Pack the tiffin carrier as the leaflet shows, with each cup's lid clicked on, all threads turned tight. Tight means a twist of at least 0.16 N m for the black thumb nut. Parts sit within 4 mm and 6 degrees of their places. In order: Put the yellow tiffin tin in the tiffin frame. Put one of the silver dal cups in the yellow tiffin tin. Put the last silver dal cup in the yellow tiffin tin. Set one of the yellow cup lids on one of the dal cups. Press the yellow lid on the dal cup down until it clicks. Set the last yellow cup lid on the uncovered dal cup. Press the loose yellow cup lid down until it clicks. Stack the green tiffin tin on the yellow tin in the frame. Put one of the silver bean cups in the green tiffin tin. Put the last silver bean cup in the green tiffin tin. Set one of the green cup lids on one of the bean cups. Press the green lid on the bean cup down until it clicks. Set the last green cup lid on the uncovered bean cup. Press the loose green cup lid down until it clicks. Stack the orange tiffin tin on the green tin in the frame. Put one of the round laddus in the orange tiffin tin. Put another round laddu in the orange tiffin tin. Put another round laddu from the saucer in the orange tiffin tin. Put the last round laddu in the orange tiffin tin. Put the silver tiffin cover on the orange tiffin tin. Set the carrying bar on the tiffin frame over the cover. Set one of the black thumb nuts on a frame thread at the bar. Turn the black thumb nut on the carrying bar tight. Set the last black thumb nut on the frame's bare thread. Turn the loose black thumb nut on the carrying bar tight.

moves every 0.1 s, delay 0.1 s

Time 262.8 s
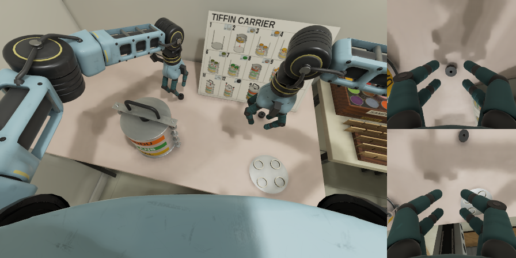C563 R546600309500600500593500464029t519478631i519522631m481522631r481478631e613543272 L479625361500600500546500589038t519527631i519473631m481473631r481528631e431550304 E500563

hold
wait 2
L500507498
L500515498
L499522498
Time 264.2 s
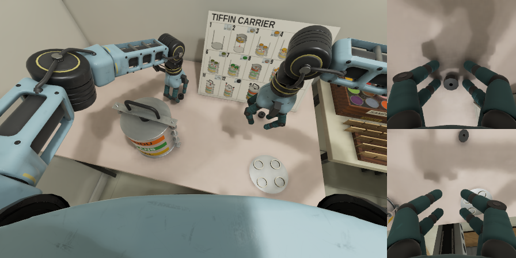C563 R546600309500600500593500464029t519478631i519522631m481522631r481478631e613543272 L479636361500600500546500589037t519526631i519473631m481474631r481527631e434556303 E500563

Li500505500r500496500
Lt500495500i500505500m500505500r500496500
Li500505500m500504500r500497500
Lt500497499i500506498m500505499r500494499
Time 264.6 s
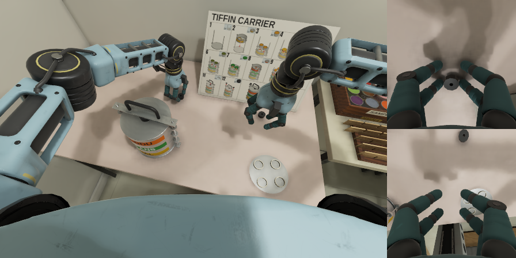C563 R546600309500600500593500464029t519478631i519522631m481522631r481478631e613543272 L479636361500600500546500589024t519520631i519480631m481479631r481521631e434556303 E500563

Lt500487495i500522491m500521491r500478491
Lt500478489i500534480m500535480r500464480
Lt500479489i500531480m500537478r500463478
Lt500509505i500485507m500501501r500500501
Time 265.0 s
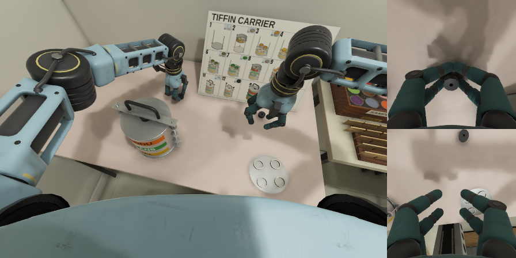C563 R546600309500600500593500464029t519478631i519522631m481522631r481478631e613543272 L479636361500600500546500589000t519508626i519498623m481481630r481518630e434556303 E500563

Lt500511505
Li500484507
Lm500503501
Lm500504500
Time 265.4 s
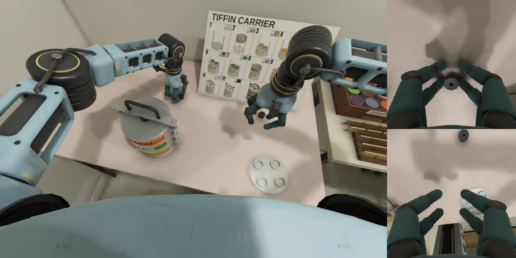C563 R546600309500600500593500464029t519478631i519522631m481522631r481478631e613543272 L479636361500600500546500589018t519518631i519484631m481480631r481520632e434556303 E500563

Lt500499500i500499500r500497500
Lt500499500m500504499
Lm500504499r500496499
L499498499m500505499r500495499
L499490499
L498480498
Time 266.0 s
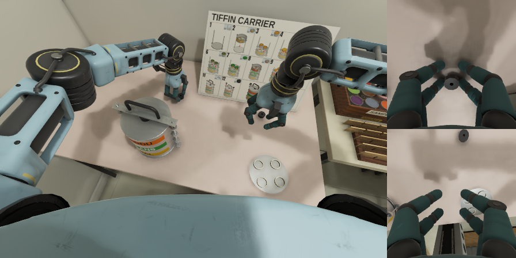C563 R546600309500600500593500464029t519478631i519522631m481522631r481478631e613543272 L479636361500600500546500589020t519518631i519482631m481480632r481520632e434556303 E500563

L498465498m500505498r500494498
L497453496m500506498
L494443492
L490438487m500506498r500494498
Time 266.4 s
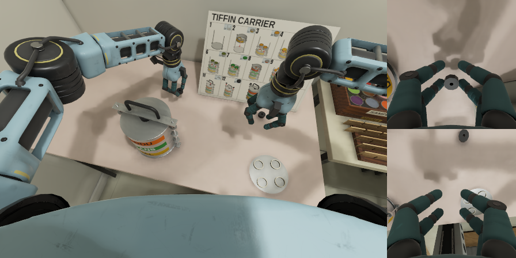C563 R546600309500600500593500464029t519478631i519522631m481522631r481478631e613543272 L478622360500600500546500589020t519518631i519482631m481480632r481520632e429549304 E500563

L484437481r500493497e468464494
L478439476500497500500m500507497e463465490
L473444470499489500500e459467485
L468450464499479500500r500493498
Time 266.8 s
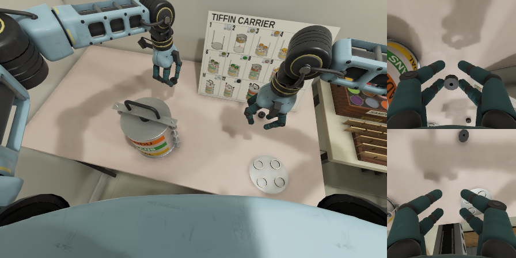C563 R546600309500600500593500464029t519478631i519522631m481522631r481478631e613543272 L472603354500600501543499590020t519518631i519482631m481481631r481519631e416537301 E500563

L465456460499468500500r500492498
L463462457499461500500m500508497
L462469456499456500500
L462473456498454500500m500508498
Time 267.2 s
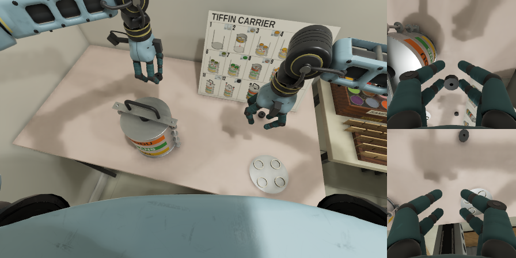C563 R546600309500600500593500464029t519478631i519522631m481522631r481478631e613543272 L461590341500600502506498600020t519518631i519482631m481481631r481520631e401530292 E500563

L461476456498454500500m500508498r500491498
L461478456498455500500
L460480455499458500500m500509498
L463483457499463500500r500491497
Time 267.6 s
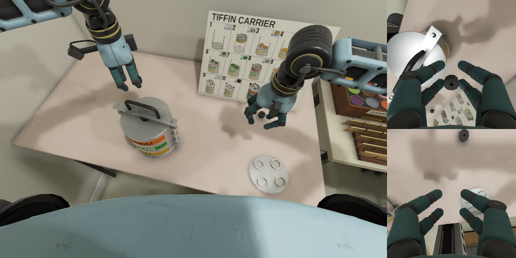C563 R546600309500600500593500464029t519478631i519522631m481522631r481478631e613543273 L448582327500600501457499590020t519518631i519482631m481480631r481519631e387528280 E500563

L468488463499472500500r500490497e473502464
L476494471498480500500m500510497
L485504482
L492510490499494500500
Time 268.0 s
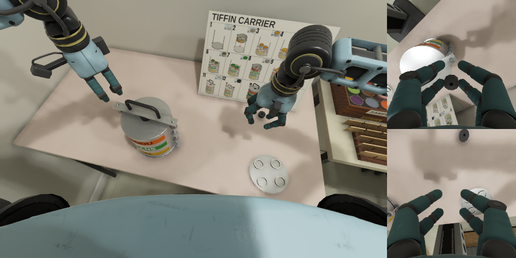C563 R546600309500600500593500464029t519478631i519522631m481522631r481478631e614543273 L440579318501600501436500577020t519518631i519482631m481481631r481519631e380529271 E500563

L497510496m500511497
L499506498r500489497
hold
hold
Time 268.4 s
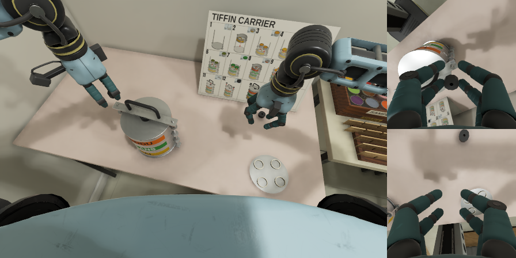C563 R546600309500600500593500464029t519478631i519522631m481522631r481478631e613543273 L439582316500600500433500574020t519518631i519482631m481481632r481519632e378530268 E500563

Lm500512496
Lr500489496
L499504498
L496510496r500488496
L494515494
L493518493m500513496
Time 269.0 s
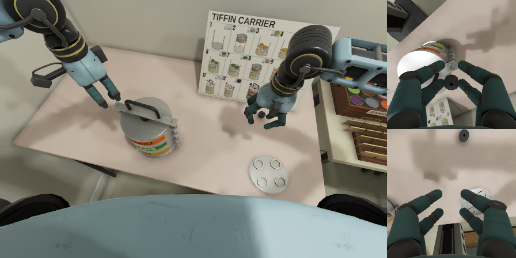C563 R546600309500600500593500464029t519478631i519522631m481522631r481478631e613543273 L438584316500600500433500574020t519518631i519482631m481481631r481519631e378531267 E500563

L495518494499500501500
L497516496
L499511498m500513495
L500506499500501500500r500487495
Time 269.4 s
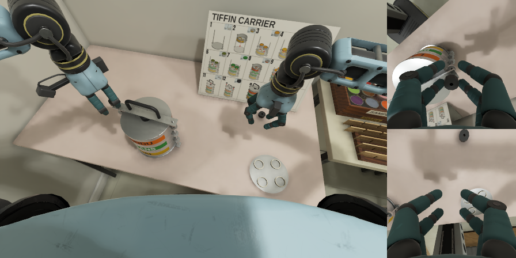C563 R546600309500600500593500464029t519478631i519522631m481522631r481478631e614543273 L437589315500600500433500574020t519518631i519482631m481481631r481519631e377533267 E500563

L499502501500517500500m500514495
L497500504500539500500
L496500507500559500500e501500503
L497500509500569500500e502498504
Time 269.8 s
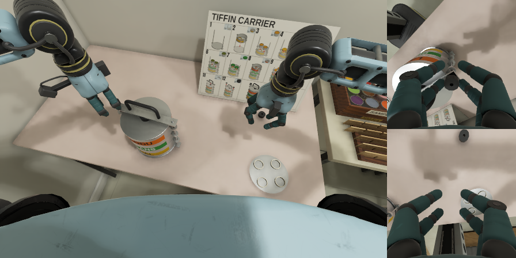C563 R546600309500600500593500464029t519478631i519522631m481522631r481478631e613543273 L436591315500600500446500584020t519518631i519482631m481481631r481519631e377534267 E500563

L499500510500573500500r500486495e504498507
L501500510500574500500e505498508
L503500510500575500500m500514495
L505500509501575499500
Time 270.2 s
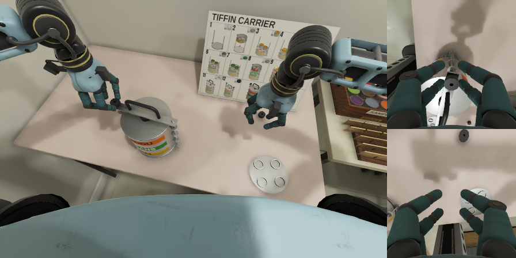C563 R546600309500600500593500464029t519478631i519522631m481522631r481478631e613543273 L436591319500600499531501595020t519518631i519482631m481481631r481519631e378533269 E500563

L508500507501575499500
L509500506501574499500r500485495
L508500504500558500500e506497509
L505499501500535500500e504496505
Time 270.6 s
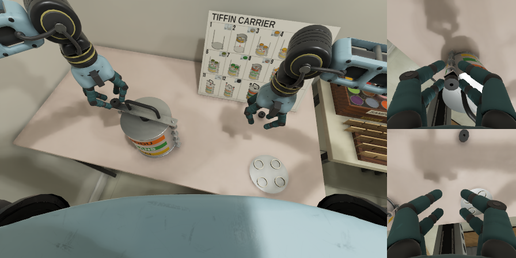C563 R546600309500600500593500464029t519478631i519522631m481522631r481478631e613543273 L438591321500600500587500550020t519518631i519482631m481481631r481519631e380534272 E500563

Lm500515495e502496502
hold
L500500499
Lr500484495
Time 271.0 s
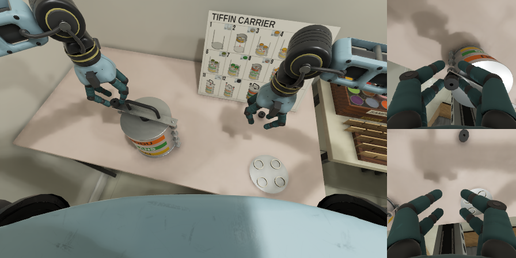C563 R546600309500600500593500464029t519478631i519522631m481522631r481478631e613543273 L439591322500600500598500521020t519518631i519482631m481481631r481519631e380533273 E500563

R498499499t500504500i500494500m500495500r500504500 Lt500508500i500493500m500507496r500492496
R492495500500499501500 L500501499500499500500m500506496r500493496
R482491502500497503500t500504500i500494500m500495500r500504500 L500501499500498500500m500505496r500495496
R469488504499495505500t500504500i500494500m500495500r500504500 L499501499500497500500i500497500m500504497r500496497
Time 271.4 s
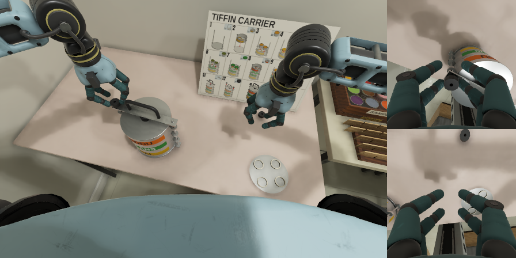C563 R544599310499600500594501465020t519481631i519517631m481518631r481481631e612542274 L439591322500600500598500522033t519525631i519476631m481480630r481519630e380533273 E500563

R459488505499492507500t500504500i500494500m500495500r500504500 L499500499501497500500m500503498r500497498
R452489506498490508500t500504500i500494500m500495500r500504500 L499500499501497500500m500502499r500498499
R450491506499489510500t500504500m500495500r500504500 L499499498500491500500t500499500i500501500m500499501r500501501
R450492506499489511500t500504500r500504500 L496499497500474500500m500498501r500502501
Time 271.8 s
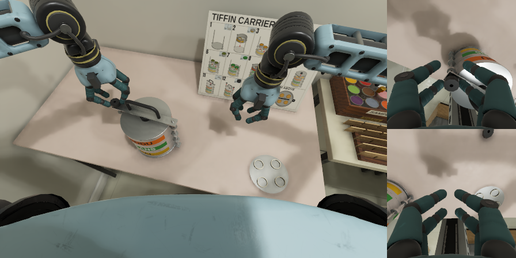C563 R530595312491600497596508474009t519486631i519511631m481512631r481485631e605542283 L439592322500600500596500526034t519526631i519475631m481480629r481520629e380533272 E500563

R452493505499489512500t500504500r500504500 L493500496500455500500m500497501r500502501
R454493505500488512500t500501499i500496498m500496498r500503499e476500520 L492500494500439500500m500497501r500502501
R456494504500488512500t499500500i500500499m500499500r500501500 L492500491500431500500r500502501
R458494505501488512500t500502499i500495498m500495498r500504498 L493499489500428500500m500498501r500502501
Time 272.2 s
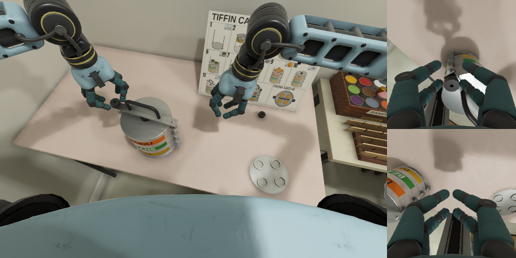C563 R516593313481598495597518485004t519489630i519509631m481509630r481489630e599542289 L437592321500600500573500568033t519525631i519476631m481477630r481523631e379534271 E500563

R458494505501488512500t500507498i500489496m500489496r500511496 L495499488500427500500e495499491
R458494506501489512500t500511495i500483492m500483491r500517492 L498499487500426500500r500501500
R458494506502489512500t500510496m500485492r500515493 L501499487500426500500t500496500i500505500m500505500r500495500
R456495506502489512500t500498502i500506502m500505502r500497502 L504500488500426500500
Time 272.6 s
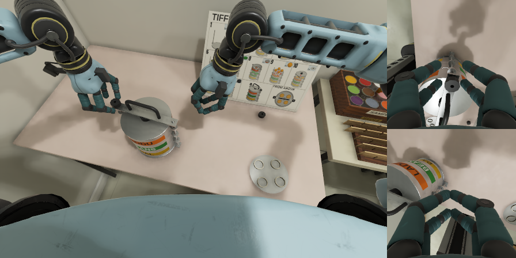C563 R500592316468594491595532499000t519493629i519504629m481504629r481493629e590544296 L435592317500600500489500599031t519524631i519477631m481476631r481523631e377534267 E500563

R455496506502489512500t500497502i500507502m500506502r500496502 L505500489499433500500t500496500i500505500m500505500r500495500
R452495506503489513500 L504500492499453500500t500496500i500505500m500505500r500500499
R450496506503490513500 L502499496499481500500t500496500r500501499
R449497506503491512500i500501501r500500501 L499499501500517500500t500501500i500501499m500501499r500498499e501498501
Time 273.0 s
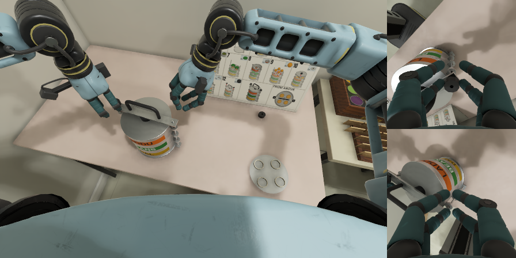C563 R484590318457590489589544512004t519490631i519510631m481510631r481490631e580547300 L436592314500600500436500577020t519518631i519483631m481481631r481522631e377535266 E500563

R452499506503492510500 L497499506500546500500t500498499i500505498m500507498r500491498
R461504505502494507500 L497499510500564500500t500494497i500512495m500513495r500484495
R473509503502497505500 L498499511500572500500t500489496i500518493m500520492r500478492
R486516501 L501499511500574500500i500514494e505499509
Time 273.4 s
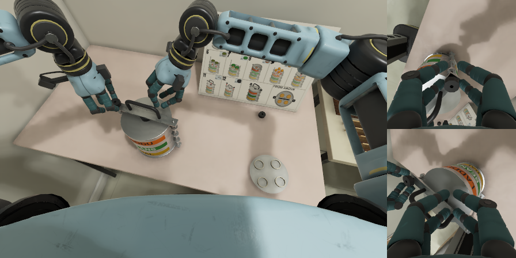C563 R470591320451586487584551520004t519490631i519510631m481510631r481490632e570550303 L435592317500600499490501599004t519513628i519493627m481481631r481519631e378535267 E500563

R495519500 L504499510501574500500e506496509
R500516500501500501500 L506499509501574500500t500499500i500502499m500518493r500482493
R501511499 L508499508501575500500t500505502i500492503m500508497r500491497
R502507499 L510499506500575500500t500508503i500489505m500504499r500496499
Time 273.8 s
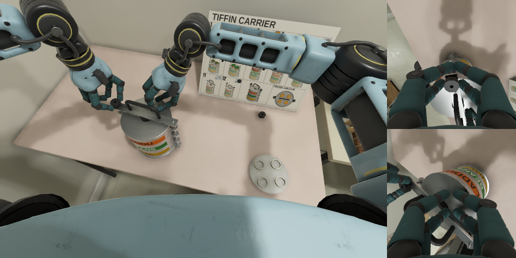C563 R469596320450585487583552520004t519490631i519510631m481510631r481490632e569552303 L436592320500600500567500575000t519511628i519496626m481482631r481519631e379534270 E500563

R501504498 L511499504500568500500i500490504
R501503498i500501500 L508499501500546500500t500506502i500490503m500501500r500498500
L504499499500517500500t500506501i500489502m500497500r500502500
Ri500503501m500502502 L497499497500481500500t500506501i500489502m500495500r500504500e499499498
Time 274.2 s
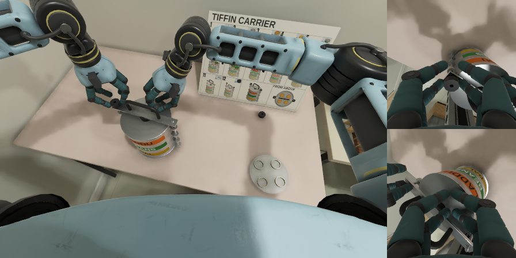C563 R469597320449585488583552520002t519490631i519507630m481508630r481490632e569553303 L439592322500600500597501526020t519520631i519484630m481480631r481521631e380534273 E500563

Ri500504501m500503502 L493500496501454500500i500492501m500495500r500504500
Ri500505502m500504502 L492500494501437500500
L492499491501430500500t500501500m500499500e494500490
Ri500505502m500505502 L494499489500427500500e495499491
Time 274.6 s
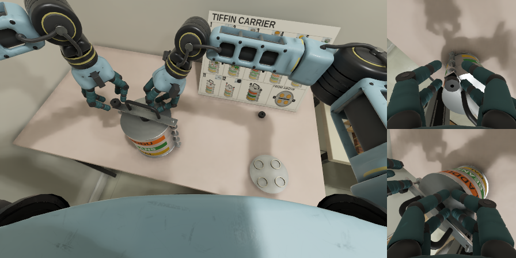C563 R469597320449585488583552520002t519490631i519508630m481508630r481490632e569553303 L436592320500600500566500575032t519524631i519476631m481475631r481524631e379534270 E500563

Ri500506502m500506502 L496499488500426500500e495498491
L498500487500426500500e496499492
Rm500506503 L501499488500426500500t500494500i500506500m500506500r500495500e497499494
R501502499i500506503m500507503 L504499488500426500500e499499497
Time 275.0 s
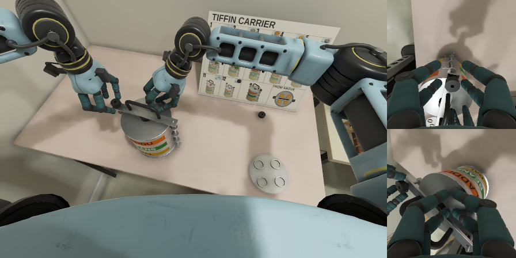C563 R469597320449585488583552520003t519490631i519508630m481508630r481490632e569553303 L435592317500600500490500599030t519523631i519477631m481476631r481524631e377534267 E500563

Ri500507503 L505499490500433500500t500494500m500506500r500495500e500499499
L505499493500453500500t500499499i500502499m500502499r500498499
Rm500508503 L502500497500481500500t500496499i500506498m500507498r500493498
Ri500508503 L499500502499517500500t500493497i500513495m500514495r500486495
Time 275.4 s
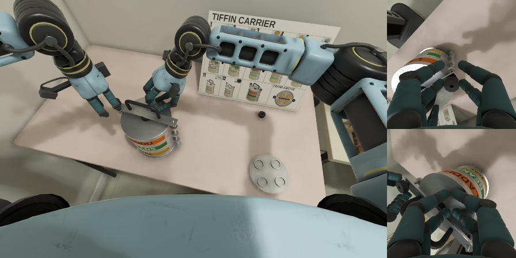C563 R469597320449585488583552520003t519490631i519509630m481508631r481490632e569553303 L436591314500600500436499577019t519518631i519482631m481480631r481521631e377534267 E500563

L497500506499546500500t500489496i500518493m500520492r500481493
Rm500509503 L497499509500564500500i500514494m500519492
Ri500508503 L498499511500572500500i500507497r500482493e503500506
Ri500509503 L501499511500574500500t500499499i500502499m500517493r500483493e504496507
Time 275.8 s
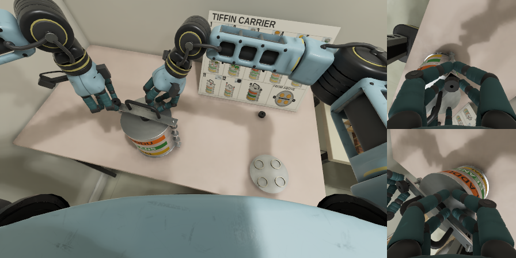C563 R469597320449585488583552520003t519490631i519509631m481509631r481490632e569553303 L435592317500600500490500599000t519509628i519496626m481482631r481519631e377534267 E500563

Rm500509503 L504499511500575500500t500505502i500492503m500507498r500493498
Rm500510503 L506499510500575500500t500508503i500489504m500503499r500497499
Ri500509503 L508499509500574500500t500506503r500496499
L510499506501574500500t500498499i500501499m500511496r500488496
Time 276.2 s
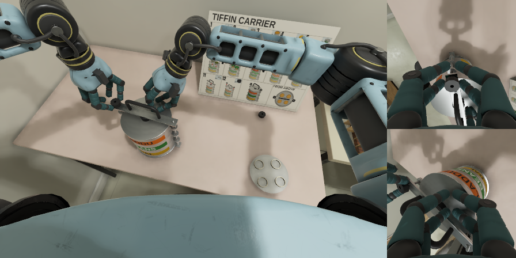C563 R469597320449585488583552520003t519490631i519509631m481509631r481490632e569553303 L436592320500600499559501581009t519514630i519489628m481481631r481521631e379534270 E500563

Ri500510503m500510503 L511499504501567500500t500495498i500506498m500513495r500486495
Rm500511503 L508499502500546500500t500500499i500501499m500507497r500491497e504497506
L504499499500517500500t500509502i500491503m500498500r500499500
L498499497500482500500t500513503i500485504m500494501r500504501
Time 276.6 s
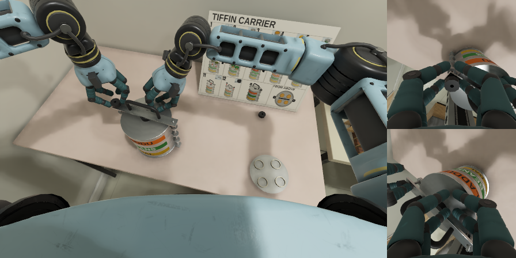C563 R469597320449585488583552520004t519490631i519509631m481509631r481490632e569553303 L439592322500600500596500527007t519513629i519490628m481482631r481520631e381534273 E500563

L494499495500454500500i500487503m500494501r500505501
Ri500510503 L492500493500437500500m500495500
L492500492500429500500r500502500
Rm500510503 L494500490500427500500m500499500e494500490
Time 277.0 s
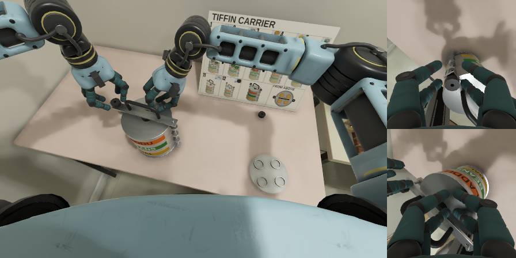C563 R469596320449585488583552520004t519490631i519510631m481510631r481490632e569553303 L437592321500600500573500568032t519524631i519477631m481476631r481524631e380534271 E500563

L496499489500426500500e495499491
L498499488500427500500e496498492
L501499488500426500500t500494500i500505500m500505500r500494500e497499494
L504500488500426500500e498499496
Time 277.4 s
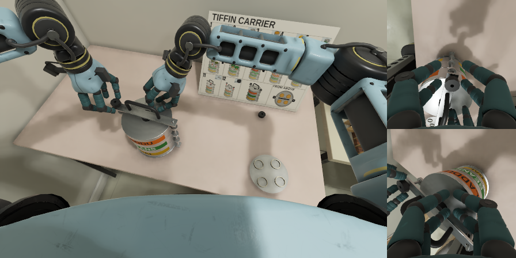C563 R469597320449585488583552520005t519490631i519510631m481510631r481490632e569553303 L435592317500600500490500599031t519523632i519476631m481476631r481524631e377534267 E500563

L505500489500433500500t500494500i500505500m500505500e499500498
Ri500509503 L504500492500453500500t500496500i500505500m500505500r500500499e501499500
L502499497499481500500t500498499i500502499m500502499r500496499
L499499502499517500500t500495498i500507498m500507498r500490497
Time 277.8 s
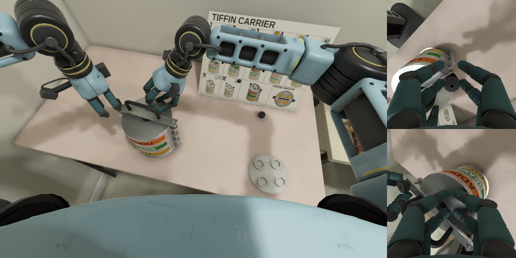C563 R469597320449585488583552520005t519490631i519510631m481510631r481490632e569553303 L436592314500600500436500577019t519517631i519482631m481481631r481521631e377534267 E500563

L497499506500546500500t500491496i500513495m500514495r500483495
L497500509500564500500t500489495i500517493m500519492r500479492
L498500511500572500500t500492497e503500506
L501499511500574500500t500497499i500506497m500517493r500481492e505497508
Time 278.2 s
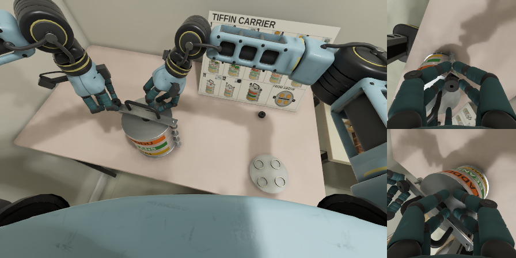C563 R469596320449585488583552520005t519490631i519510631m481510631r481490632e569553303 L435592317500600500489500599000t519508627i519495626m481482630r481519631e377534268 E500563

L504499511500575500500t500508504i500489505m500502501r500496500
L506499510501575500500
Ri500508503 L508499509500575500500t500507503m500503501r500495500
L510500507500575500500m500504500r500493499
